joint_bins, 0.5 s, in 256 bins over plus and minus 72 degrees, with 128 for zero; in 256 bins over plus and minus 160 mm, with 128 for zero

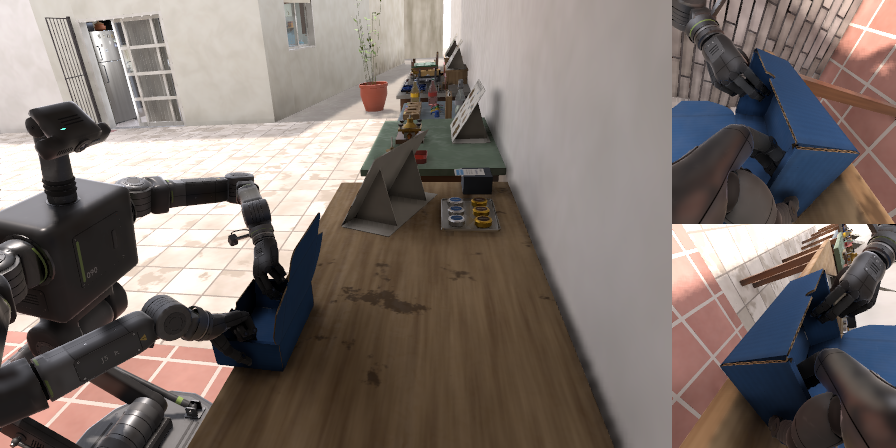R joints 88 54 -84 114 78 -42 -40, 523 -123 31, 52 0 -86, 0 100 0, 7, tips 15 35 124, 22 58 124, 6 56 124, -10 43 54, -22 42 51. L joints 83 51 -76 114 77 -47 -38, 522 103 44, 50 -3 -86, 1 100 -3, 19, tips 13 -31 122, 23 -66 123, 6 -63 122, -10 -42 57, -22 -41 52. Torso joints 169. Base. Camera 910 -783 664, -22 88 -42, 97 21 -8

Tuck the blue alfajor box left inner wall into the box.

128 128 128 128 128 128 128 0 128 128 128 128 128 128 128 128 128 128 128 128 128 128 128 128 129 128 128 128 127 126 1 129 120 124 127 135 126 128 135 127 128 127 127 128 128 128 128 128 128 128
